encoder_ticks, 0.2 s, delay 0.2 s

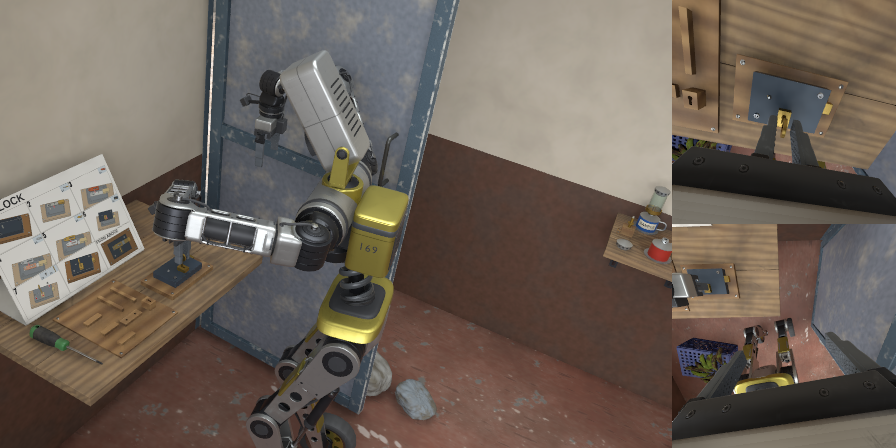R joints 133 52 -97 121 -53 99 -109, 304 -181 1152, 0 0 -100, 0 -100 0, 110. L joints 98 20 -111 94 -84 71 -120, 440 54 899, 0 0 -100, -20 -98 0, 20. Torso joints 414. Base. Camera -237 1425 2005, 16 -83 -53, -95 -27 14
3565,2635,944,3429,1446,3175,810,110,3160,2277,781,3118,1096,2853,679,20,414,0,0,2048

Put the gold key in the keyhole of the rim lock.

3565,2635,944,3429,1446,3175,810,110,3169,2281,787,3123,1103,2861,678,20,414,0,0,2048
